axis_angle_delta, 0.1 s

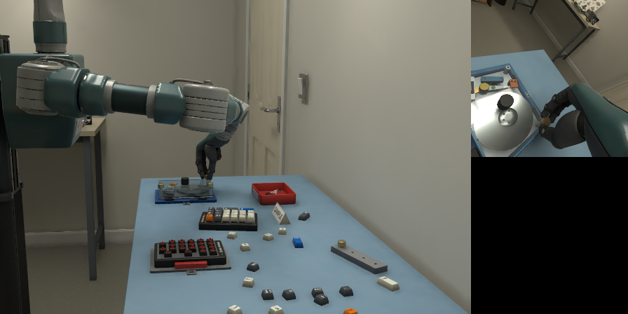R 441 152 904, 1 0 -100, -45 89 0, 8, tips 17 34 124, 24 57 125, 7 57 125, -10 43 56, -22 42 51. Base. Camera 296 -1285 1246, 15 97 -20, 99 -15 1

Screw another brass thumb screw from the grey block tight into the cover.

position: 0.0 0.0 0.0; rotation: 0.18 0.41 0.89 0.2; gripper: 0.0; thumb: 0.0 0.4 -0.1; index: -0.1 -0.3 -0.1; middle: 0.0 -0.2 0.0; ring: 0.0 -0.1 0.0; little: 0.1 -0.1 0.1
base: 0.0 0.0 0.0
